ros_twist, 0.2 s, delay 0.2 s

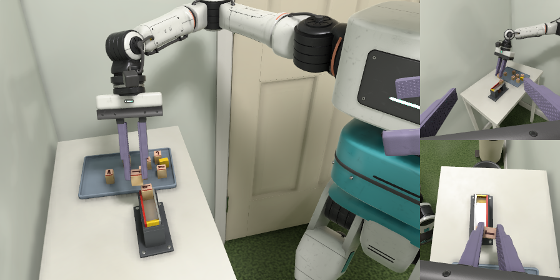R 394 -424 130, 27 33 -91, 78 -62 0, 23. L 314 12 415, 26 -89 -37, -96 -28 0, 128. Base. Camera 719 105 614, -60 -58 -55, -70 72 0

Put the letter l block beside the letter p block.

right_twist: {linear: {x: 0.001, y: 0.012, z: -0.004}, angular: {x: 0.04, y: 0.02, z: 0.04}}
right_gripper: {position: 0.000}
left_twist: {linear: {x: 0.000, y: 0.000, z: 0.000}, angular: {x: 0.00, y: 0.00, z: 0.00}}
left_gripper: {position: 0.128}
cmd_vel: {linear: {x: 0.000, y: 0.000}, angular: {z: 0.00}}
